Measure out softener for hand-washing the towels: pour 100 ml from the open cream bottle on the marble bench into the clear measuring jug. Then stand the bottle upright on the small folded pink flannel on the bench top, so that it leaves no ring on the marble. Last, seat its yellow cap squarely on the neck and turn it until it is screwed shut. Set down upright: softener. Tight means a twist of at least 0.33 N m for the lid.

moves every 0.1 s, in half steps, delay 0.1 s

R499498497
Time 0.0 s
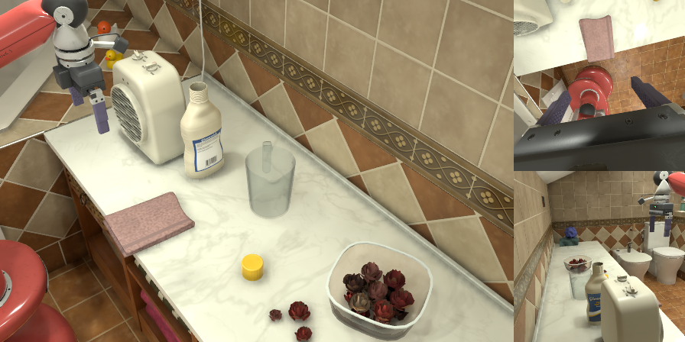C541 R417664483500600500560500420110e343650469

R506508506506494496500
R519524519514488490500
R533544534525478483500
R543558548535468478497
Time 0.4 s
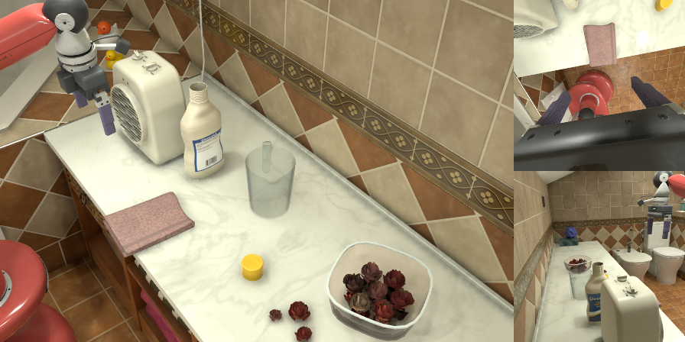C541 R421669486506599509567503425110e341649468

R549566556540464473500
R552568559543466470500
R551570563544470468500
R550572565545474466496
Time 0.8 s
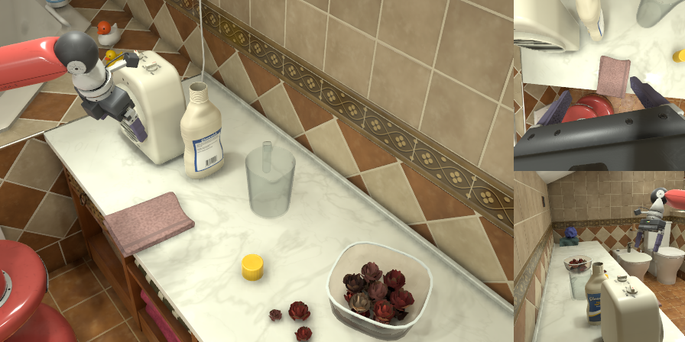C541 R431683499519590540584507445107e336649467

R549570569548480463500
R547570568549488461500
R543568567549500461500
R540564566548510463497
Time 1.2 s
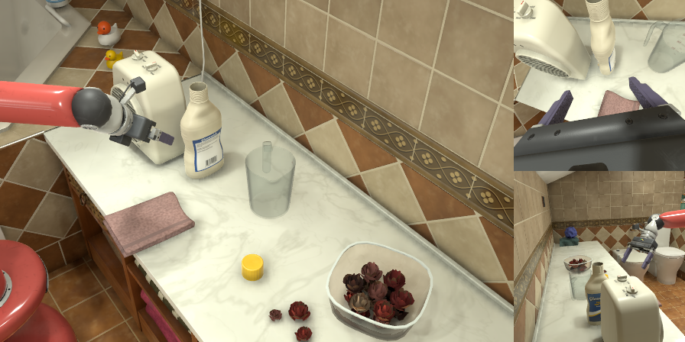C541 R441698513535565568589500455103e335649466

R532554557545518466500
R525544546538524473500
R517536537535526478500
R513532532531526483500
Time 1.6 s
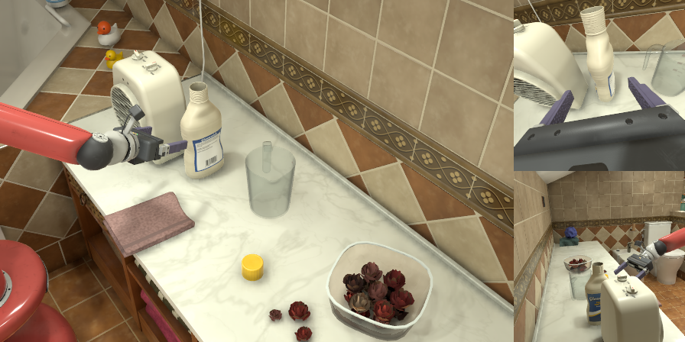C541 R447708523556535575581497442100e337649468

R511528525526526485500
R508520520521520488500
R506514513516514490500
R504506506508508494500
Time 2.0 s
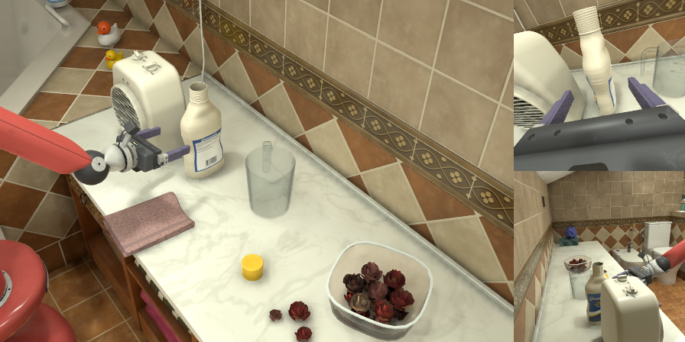C541 R449713528568519570572500430100e341650470

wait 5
R499498497
hold
hold
hold
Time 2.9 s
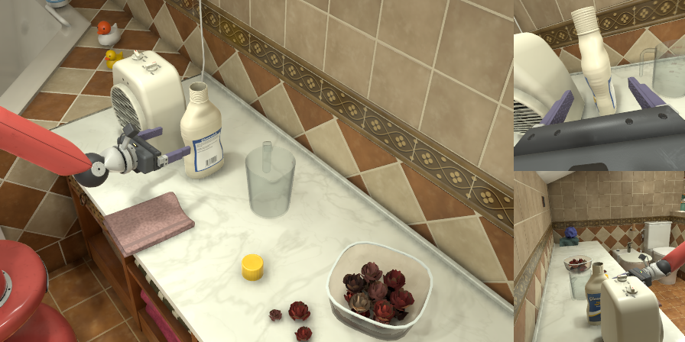C541 R449713528570518570571500429100e342650470

R513500513503500497500
R529500528506500496500
R543504543508500494500
R548502547509500492500
R551504550506500494500
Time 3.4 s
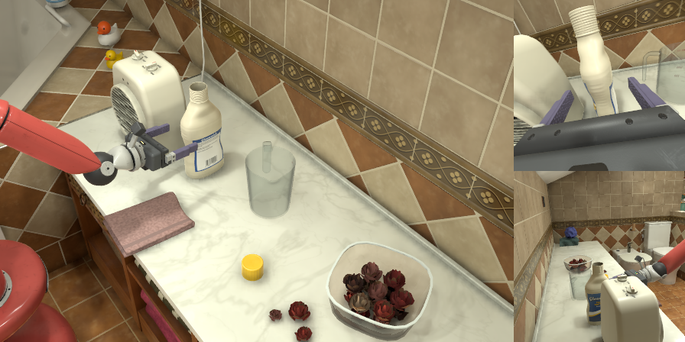C541 R456714534570512570571500429100e352652473

R550502548504502495500
R541502543503502497500
R531502533503500497500
R522500522
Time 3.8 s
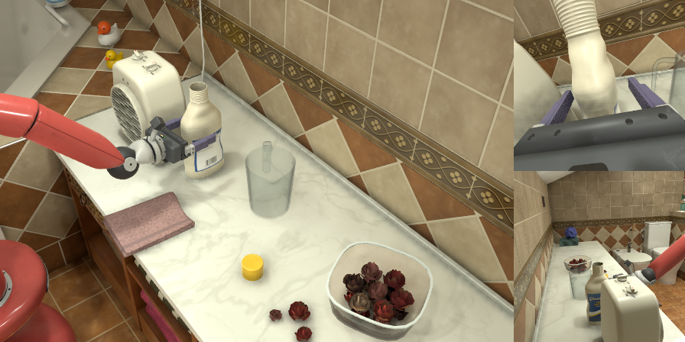C541 R466715544571508570570500429100e361656478

R515498513
R506496506
hold
hold
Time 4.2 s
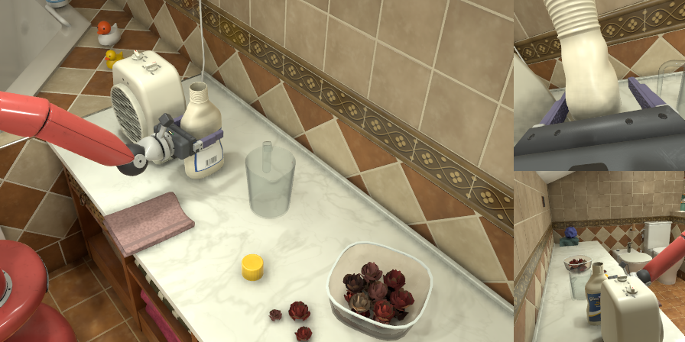C541 R468715547571507570571500429100e363657479

R501500498500500500460
R501500498500500500460
R501498498500500500460
R499498497503500499460
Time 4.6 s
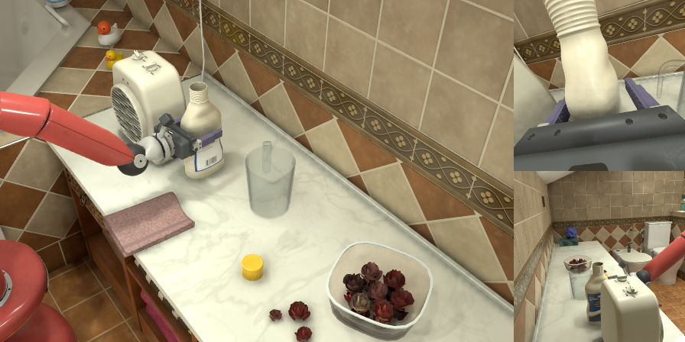C541 R469715547571508570571500429074e363657479

R499498497503500499460
R501498498500500500490
R501500498500500500490
R499498497500500500490
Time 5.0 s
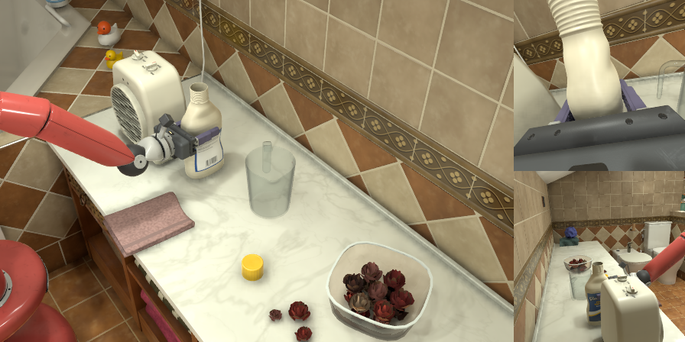C541 R468715547570507571571500429066e363657479

hold
hold
hold
hold
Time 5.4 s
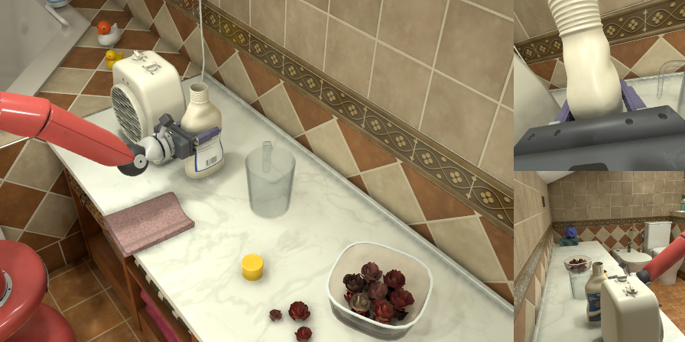C541 R468715547570507571571500429066e363657479

R501484498
R501466496
R502438494504498501500
R503422490507494504500
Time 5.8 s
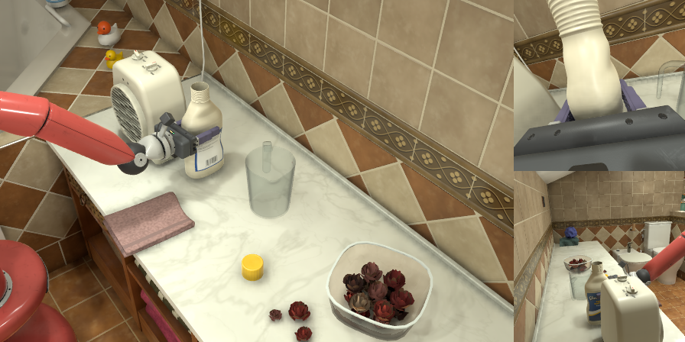C541 R469712546570508571571500429066e360656478

R508430482513486513500
R515452473515478518500e520504471
R519478468518476523500
R521494469520478523500
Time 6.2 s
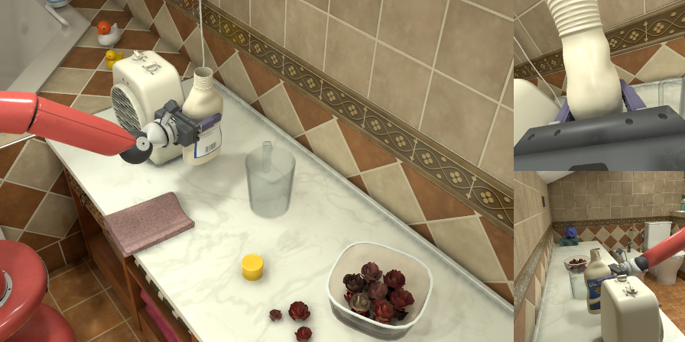C541 R471700543561509579578514438065e362656473

R518500472521480526500
R518502472520486528500
R514502475520490530500
R514502477522494530500
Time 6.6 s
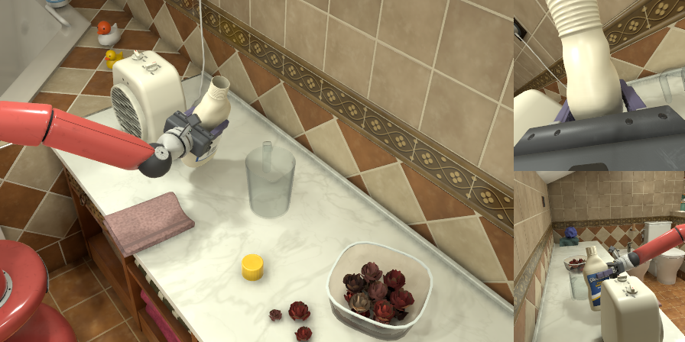C541 R475701537549508587579537452065e369659470

R515504480521496532500
R514504482521500532500
R512504483520500534500
R512504483520502534500
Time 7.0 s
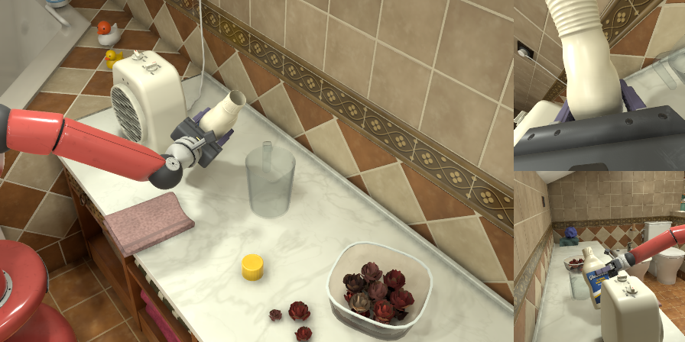C541 R478703533545505589569560461065e374661468

R514504483520502534500
R511504487520502534500
R510504489520502536500
R509504490520500536500
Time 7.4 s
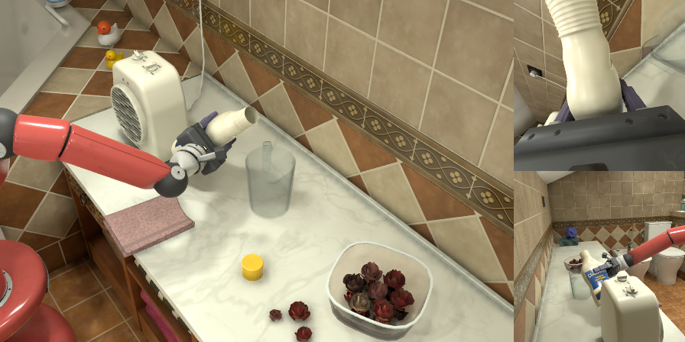C541 R480705530545504589552580470065e377663466

R508504494519500532500
R506502496517500526500
R503498497514500521500
R501490496511500518500
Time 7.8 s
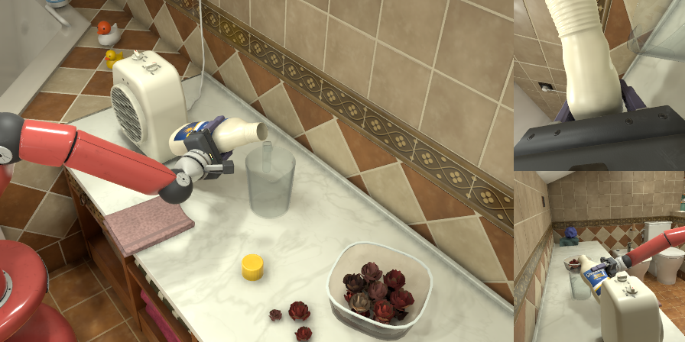C541 R482707528544503590534592480065e379665465

R501490496508500513500
R501488498505500510500
hold
R500492500503500503500
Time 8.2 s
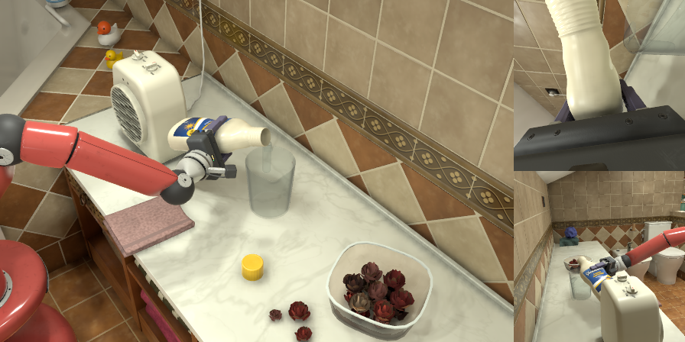C541 R483706528544503590527595484065e379665465

hold
R498494499503500503500
hold
hold
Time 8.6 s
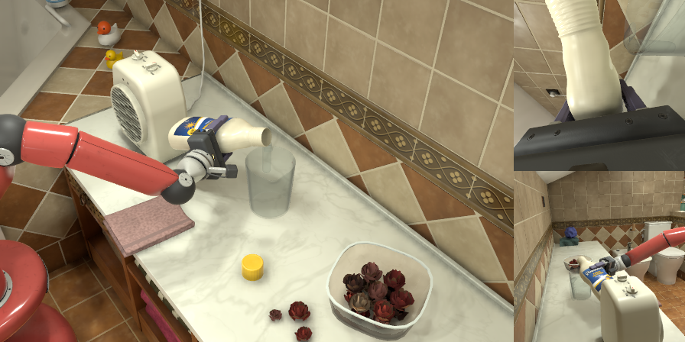C541 R483706528544502590527595485065e380665465

hold
hold
hold
R497494501
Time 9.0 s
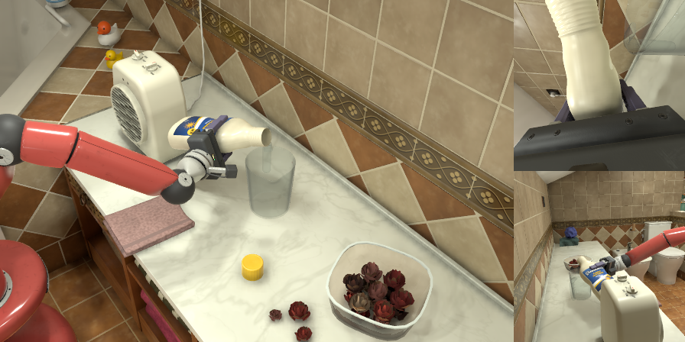C541 R483706528544502590527595484065e380665465

hold
hold
hold
hold
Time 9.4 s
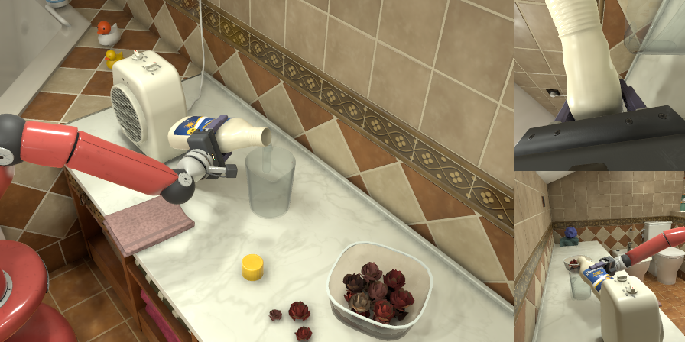C541 R483706528544502590527595484065e380665465

hold
hold
hold
R498492499504500506500
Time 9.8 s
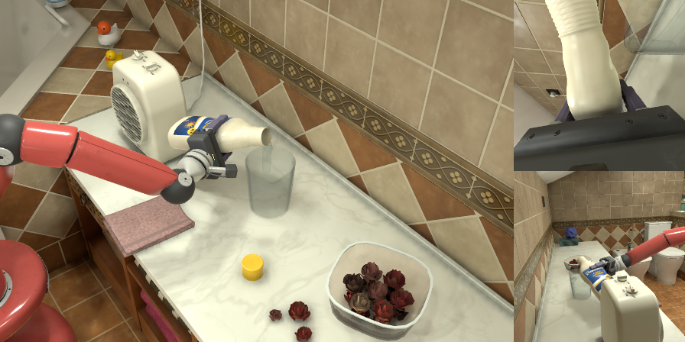C541 R483706528544502590527595484065e380665465

R501490498506500508500
R501486498507500511500
R501486498507500511500
R501482498507500511500
